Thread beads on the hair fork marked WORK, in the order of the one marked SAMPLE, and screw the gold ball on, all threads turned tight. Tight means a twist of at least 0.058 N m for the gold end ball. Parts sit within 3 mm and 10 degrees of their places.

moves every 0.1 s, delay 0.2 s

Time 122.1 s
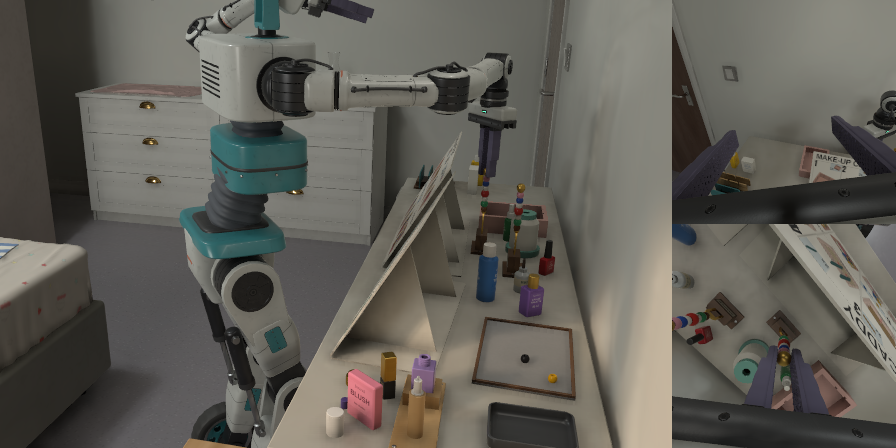C519 R599612661500600500464500593018e559550597 L528520747596529502506486401128e405537776

R500502499499550500500
R500502499500550500500
R500502499500551500500
R500503500500551500500
R499503500500550500500
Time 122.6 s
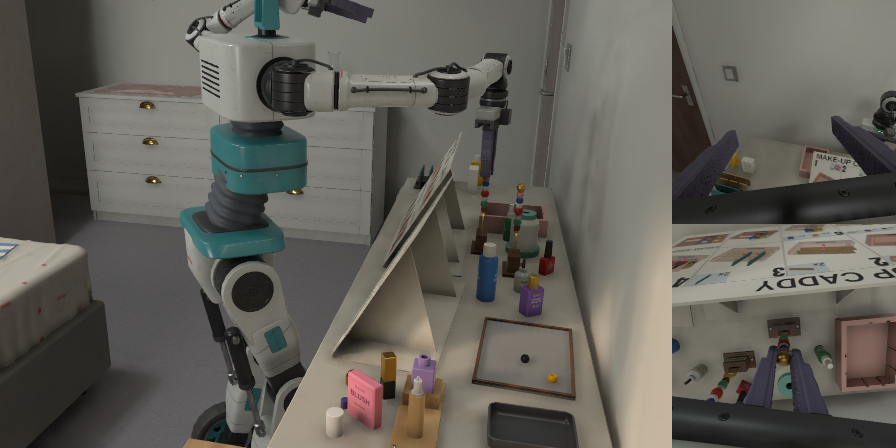C519 R599612661500600500563500578018e559551597 L528520747596529502506486401128e405537776

R500503500500550500500
R500503499500550501500
R500503500500550501500
R499503500500551500500
R499503500500551500500
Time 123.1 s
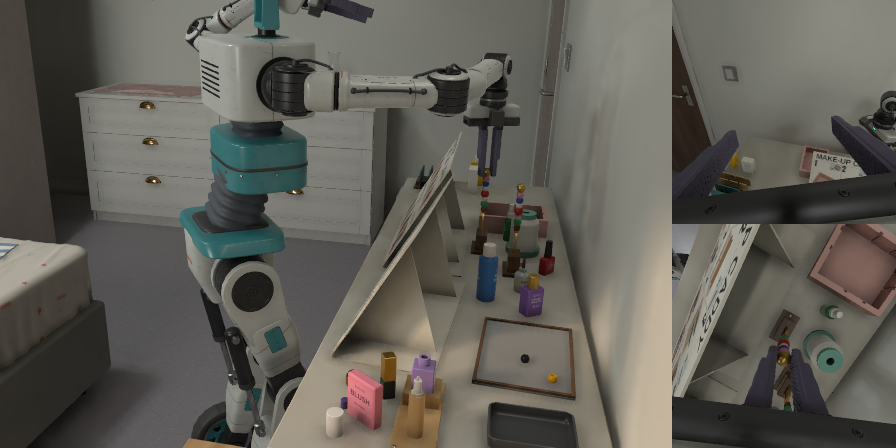C519 R599612661500600500600500502018e559551597 L528520747596529502506486401128e405537776

R500503499500550501500
R500502499500550501500
R500503500500550500500
R500503500500551500500
R500503500500551500500
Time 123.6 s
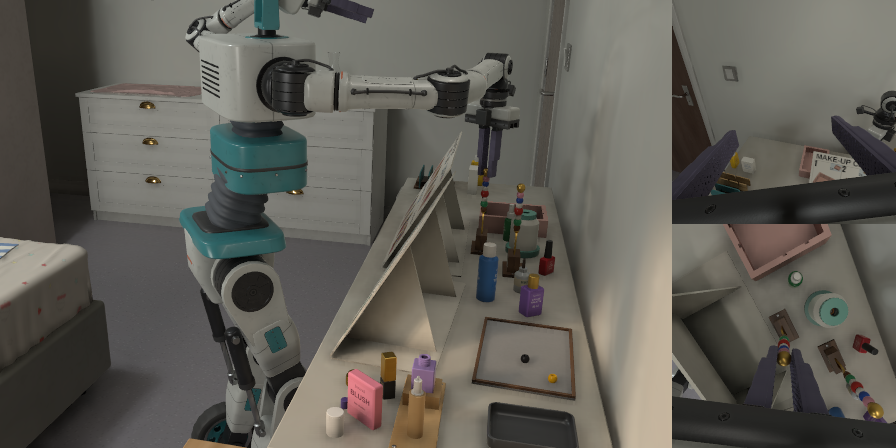C519 R599612661500600500558500418018e559552597 L528520747596529502506486401128e405537776

R500503500500550500500e500499499
R500503500500550501500
R500503500500550501500
R499503500500550500500
R499502499500551500500
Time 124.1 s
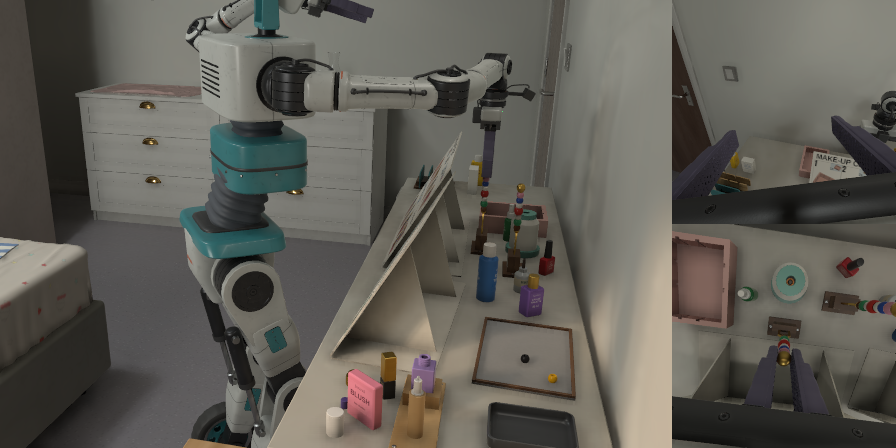C519 R599612661500600501456501410018e559552597 L528520747596529502506486401128e405537776

R500502499500551501500
R500503500499550501500
R499503500499550500500
R499502500500547500500
R500502499500529501500
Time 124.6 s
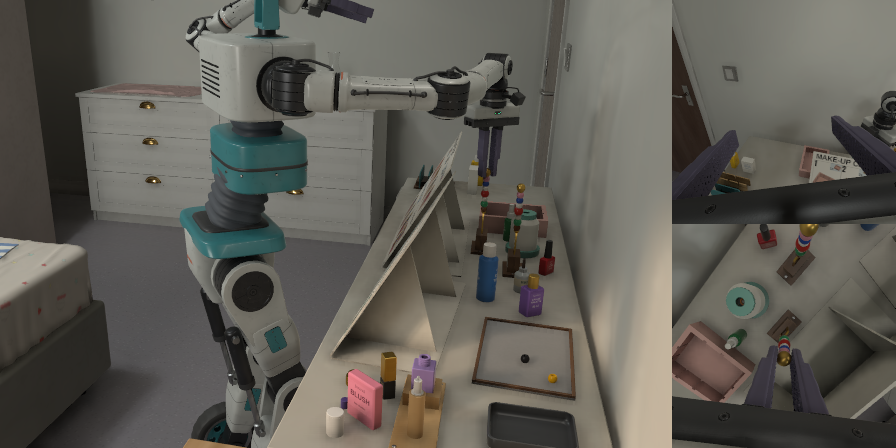C519 R599612661500600500403500476018e559553597 L528520747596529502506486401128e405537776

hold
hold
hold
R500502500500500500510
hold
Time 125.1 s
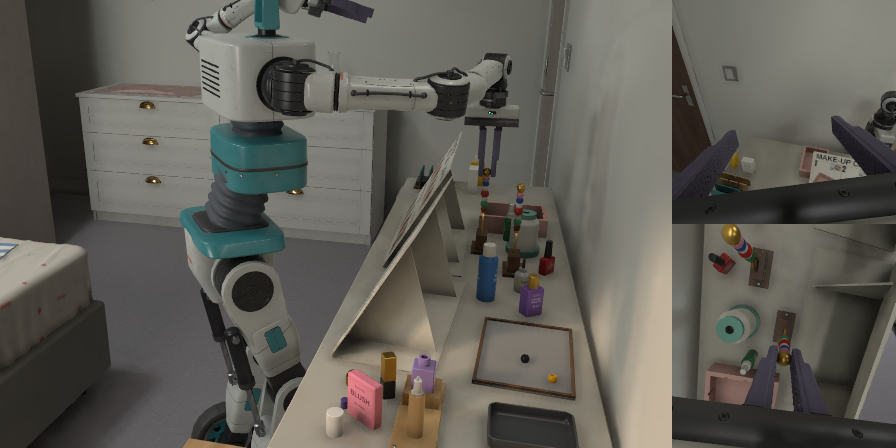C519 R599612661500600500402500521018e559553597 L528520747596529502506486401128e405537776

hold
hold
hold
hold
R499500500500488500500
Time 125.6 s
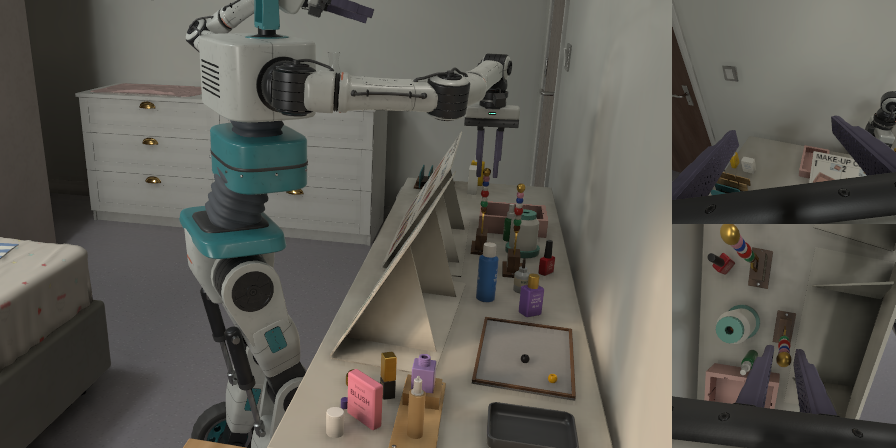C519 R599613661500600500402500521028e559553597 L528520747596529502506486401128e405537776

R499500500500467500500
R500500500500454500500
R500500500500450500500
R500500501500449500500
R500499501500450500500
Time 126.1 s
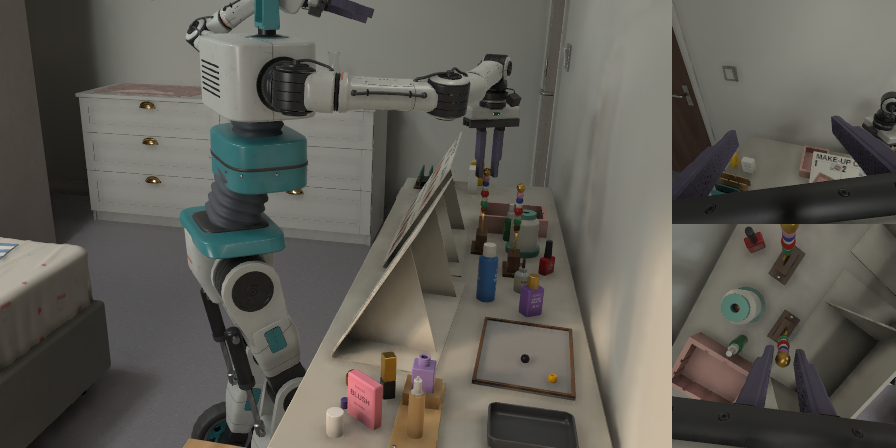C519 R599613660500600500405500470028e559553597 L528520747596529502506486401128e405537776

R500499500500450500500
R501500500500450500500
R501500500500450500500
R500500500500449500500
R500500500500449500500
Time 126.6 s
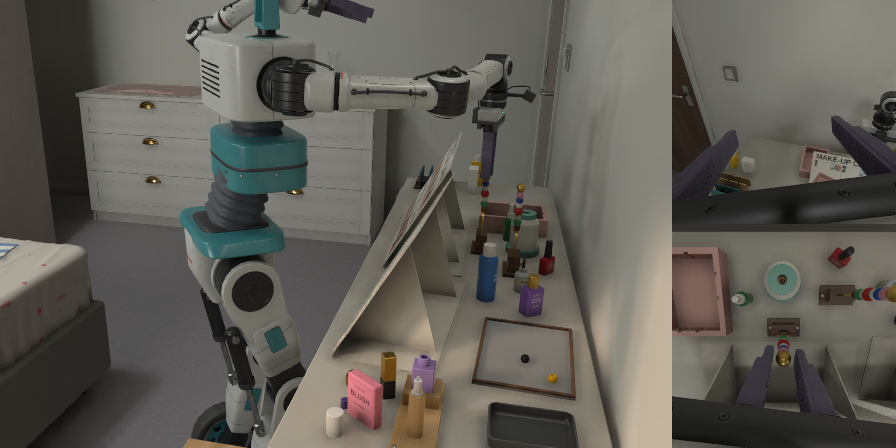C519 R599612661500600500481500402028e559552597 L528520747596529502506486401128e405537776

R500500500501450500500
R500500500501450500500
R500500499500450500500
R500500500500450500500
R500500500500450500500
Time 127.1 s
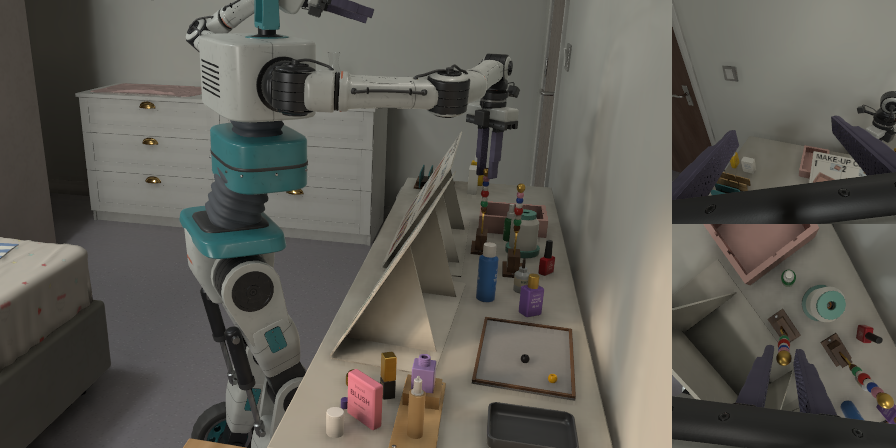C519 R599612661500600500570500429028e559552597 L528520747596529502506486401128e405537776

R500500500500450500500
R500500500500449500500
R500500500500449500500
R500500500500450500500
R500499500500450500500
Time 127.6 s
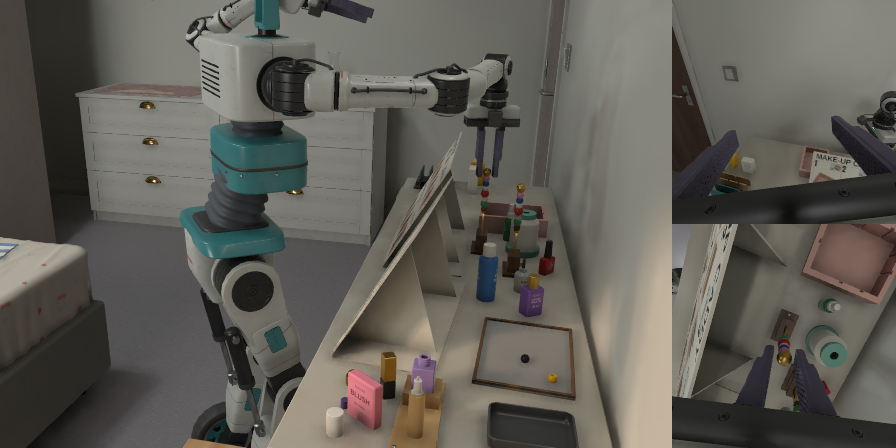C519 R599612661500600500598500518028e559551597 L528520747596529502506486401128e405537776

R500499500500450500500
R500500500500450500500
R500500500500450500500
R500500500500450500500
R500500500500449500500
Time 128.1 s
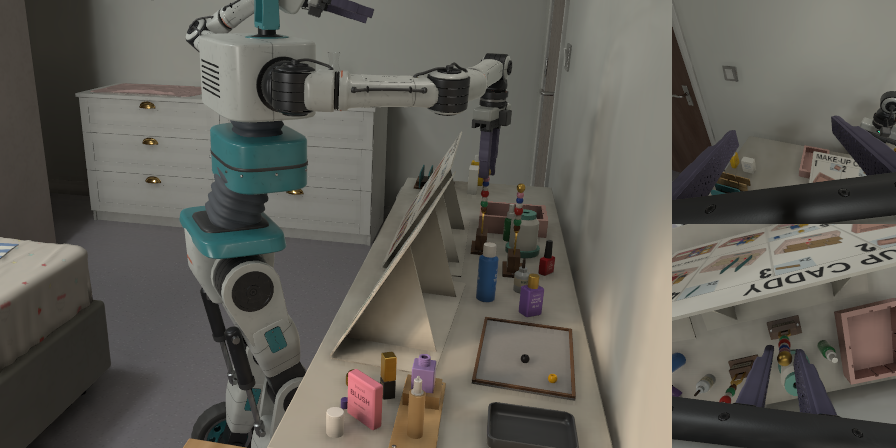C519 R599612661500600500550500587028e559551597 L528520747596529502506486401128e405537776

R500499500500449500500
R500499500500450500500
R500500500500462500500
R500500500500482500500
hold
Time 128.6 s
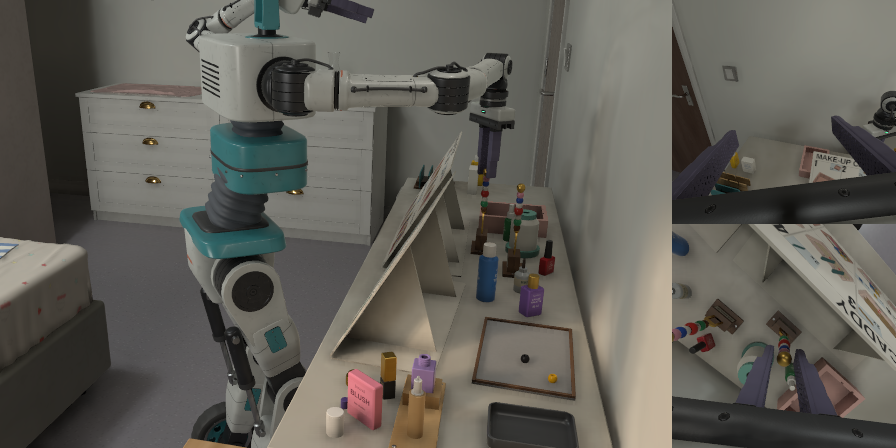C519 R599612661500600500459500591028e559550597 L528520747596529502506486401128e405537776

hold
R500500500500500500494
hold
hold
R500500500500500500494
hold
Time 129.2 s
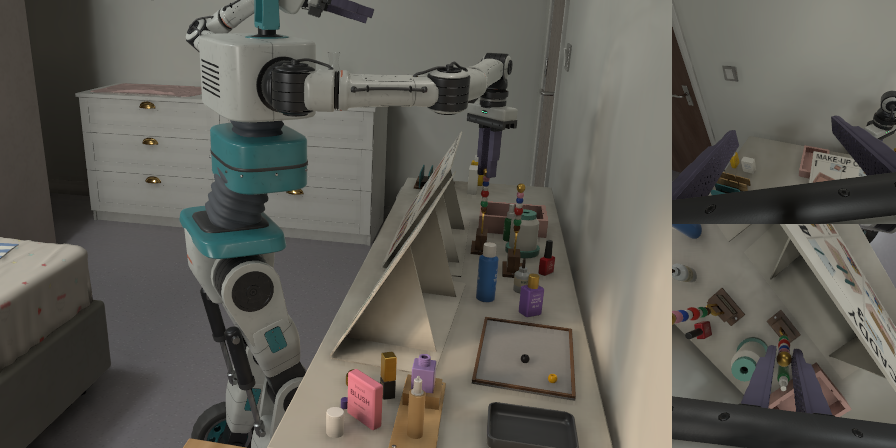C519 R599612661500600500451500587022e559550597 L528520747596529502506486401128e405537776

R500500500500500500494
hold
R500500500500500500494
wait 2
R500501500500522500500
R500501500499544500500
R500501500499550500500
R500502499500550500500
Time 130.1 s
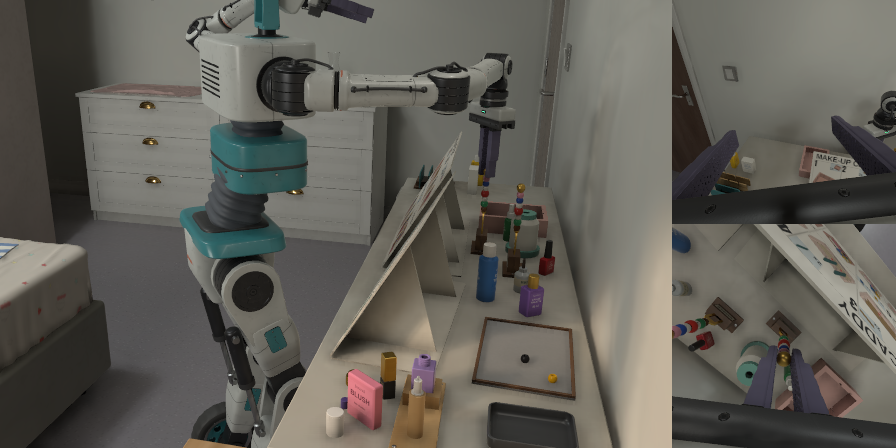C519 R599612661500600500482500598019e559550597 L528520747596529502506486401128e405537776

R500502499500550500500
R500502499500550500500
R500503500500550500500
R500503500500551500500
R500503500500551501500
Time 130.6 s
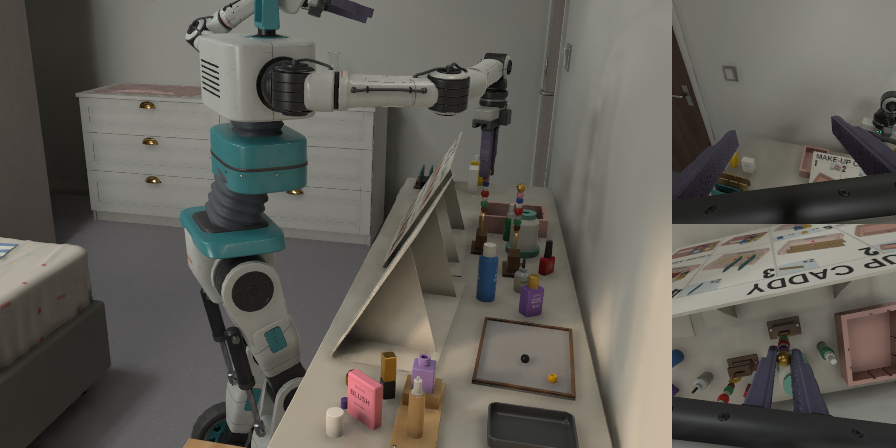C519 R599612661500600500563500577019e559551597 L528520747596529502506486401128e405537776

R500503499500550501500
R500503499500550500500
R499503499500550500500
R500503499500551500500
R500503499500551501500
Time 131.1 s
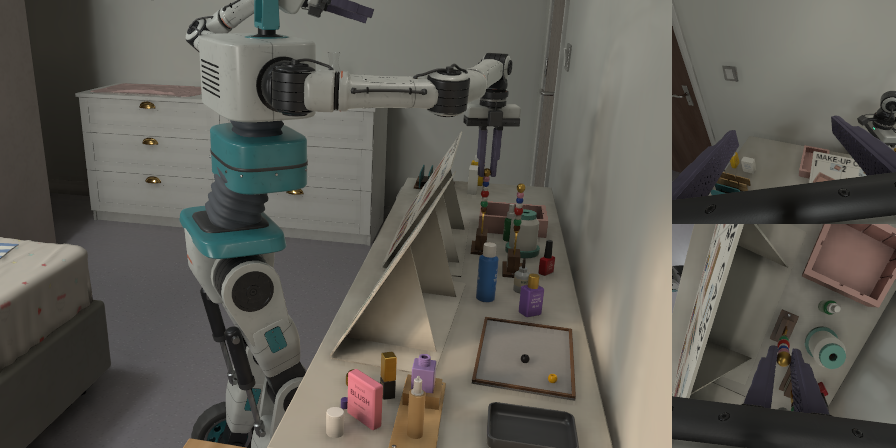C519 R599612661500600500600500492019e559551597 L528520747596529502506486401128e405537776

R500503500500550501500
R499503500499550500500
R499503500499550500500
R500503499500551500500
R500503499500551501500
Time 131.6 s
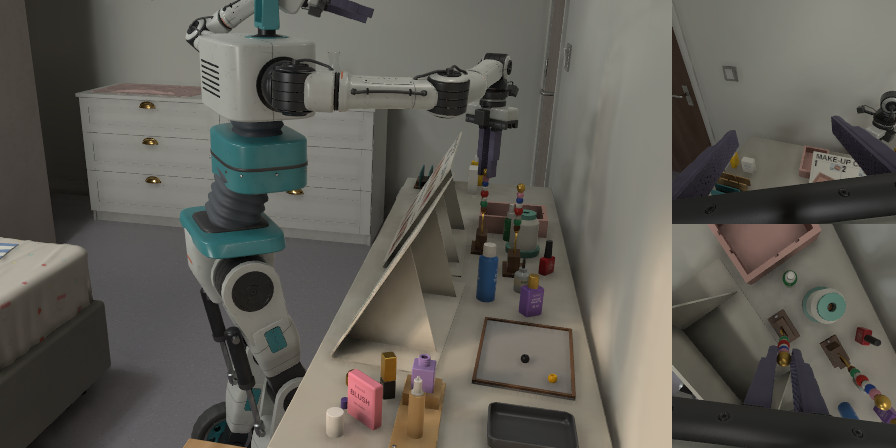C519 R599612661500600500549500413019e559552597 L528520747596529502506486401128e405537776

R500503499500550501500e500498499
R499503500500550500500
R500503500500551500500
R499503500500551501500
R499502500499551501500
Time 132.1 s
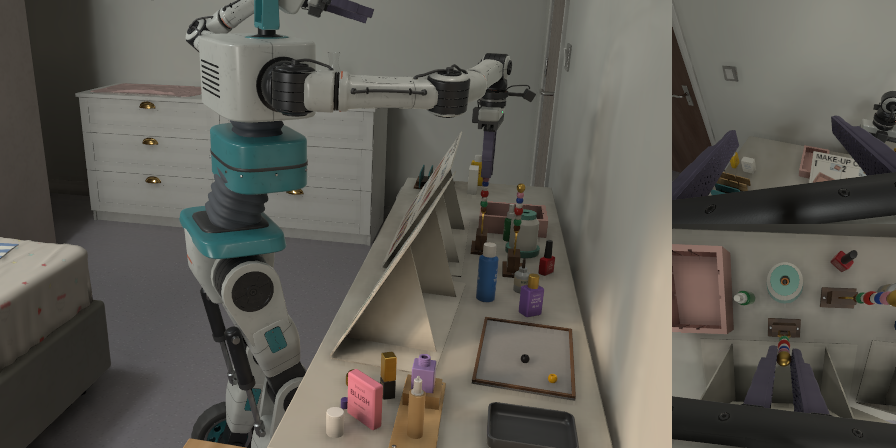C519 R599612661501600501456501410019e559552596 L528520747596529502506486401128e405537776

R500502500499551500500
R500502500500551500500
R500502499500551500500
R500501499500547501500
R499501500500529501500
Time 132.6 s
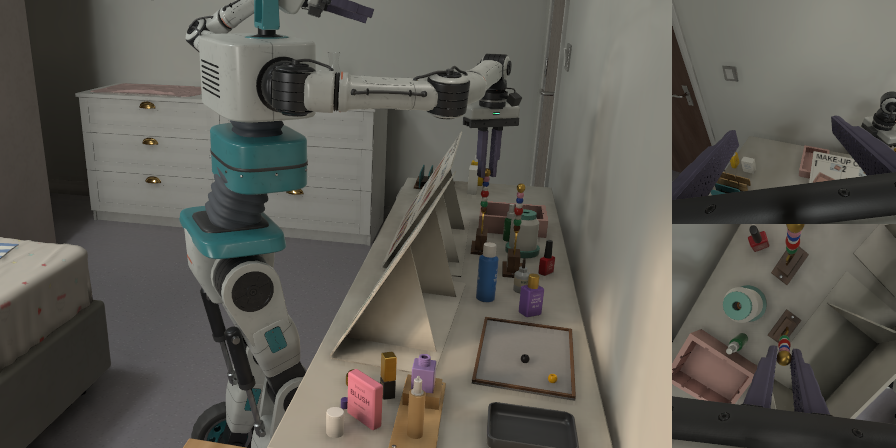C519 R599613661501600500401501485020e559552597 L528520747596529502506486401128e405537776

R499501500500510500500
R500501500500502500500
hold
hold
R500501500500500500510
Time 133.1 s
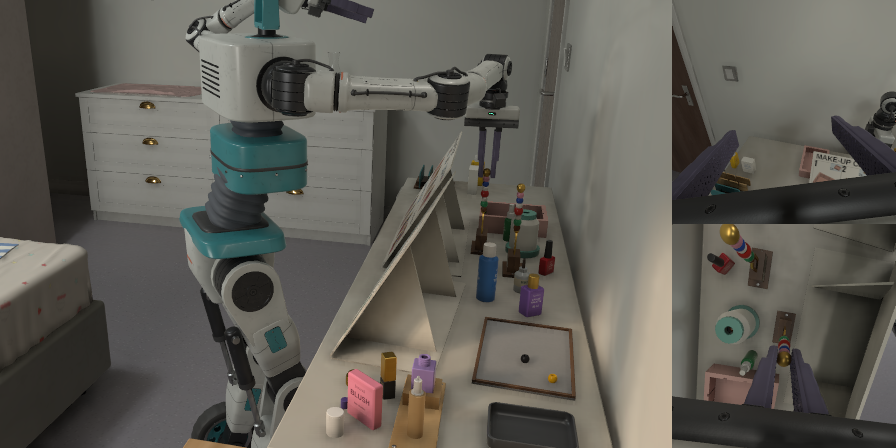C519 R599613661500600500402500521018e559553597 L528520747596529502506486401128e405537776

hold
hold
hold
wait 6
R500488500
R500475500500500500515
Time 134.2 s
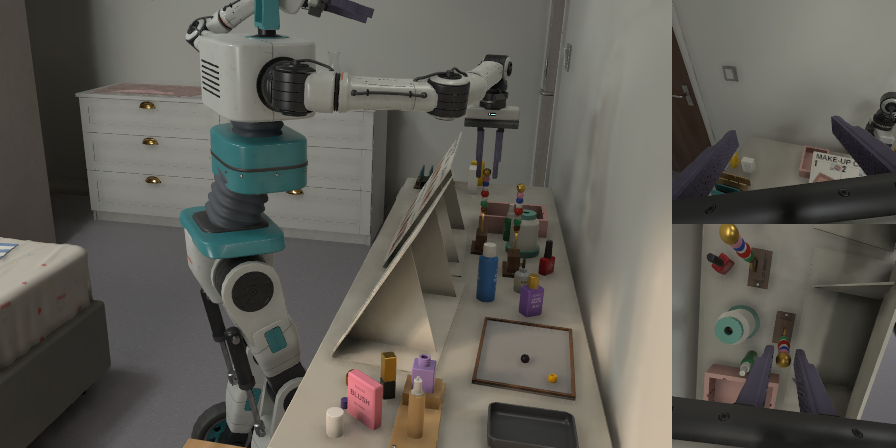C519 R599613660500600500402500521028e559553597 L528520747596529502506486401128e405537776

R500462501
R500456500500500500532
R500461500
R499473500
R499487500
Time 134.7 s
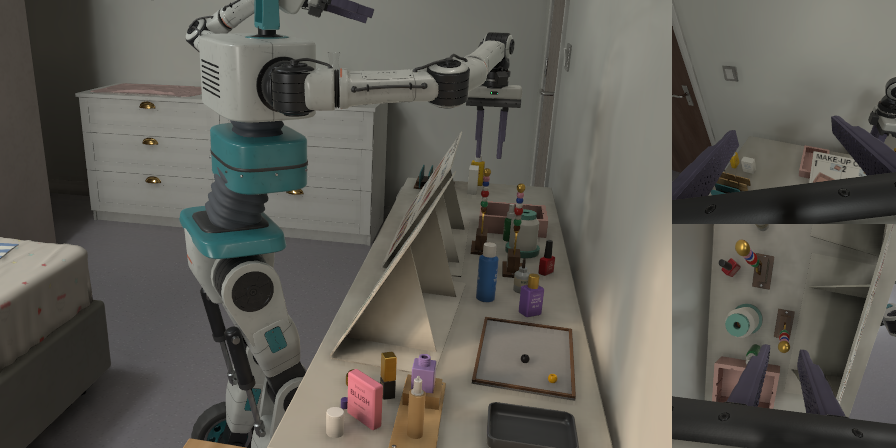C519 R599598660500600500402500521049e559546598 L528520747596529502506486401128e405537776

R500496500
hold
hold
hold
hold
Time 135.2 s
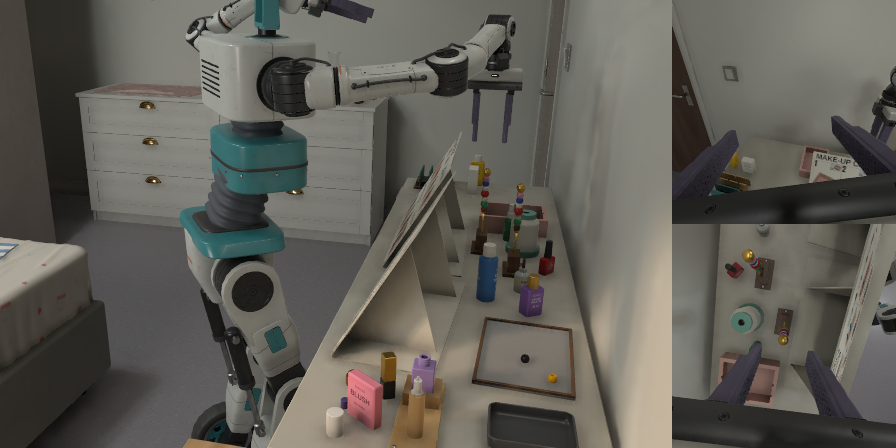C519 R599590661500600500402500521060e559542600 L528520747596529502506486401128e405537776

hold
hold
hold
hold
hold
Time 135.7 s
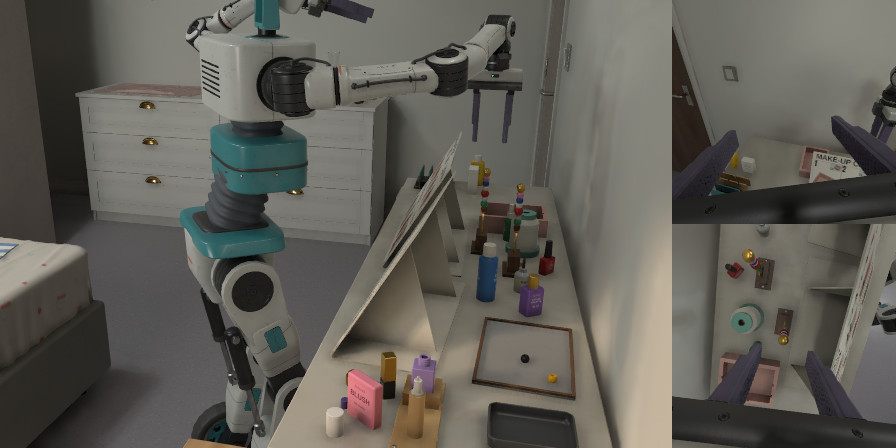C519 R599590661500600500402500521060e559542600 L528520747596529502506486401128e405537776

hold
hold
hold
hold
hold
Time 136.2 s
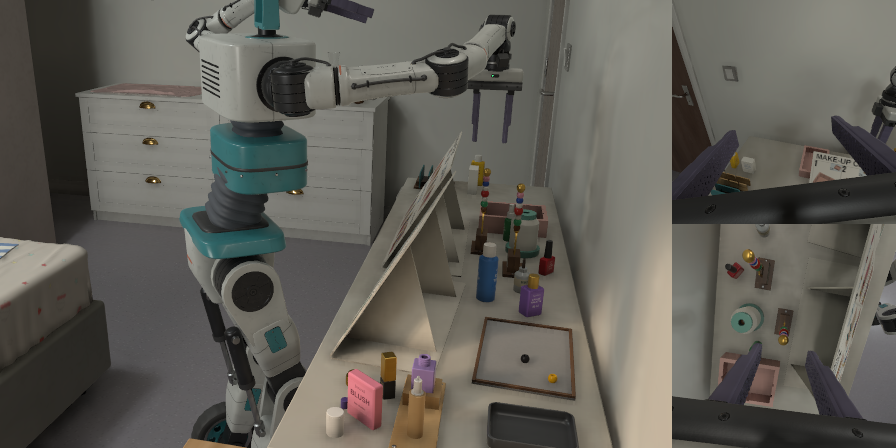C519 R599590661500600500402500521060e559542600 L528520747596529502506486401128e405537776

done
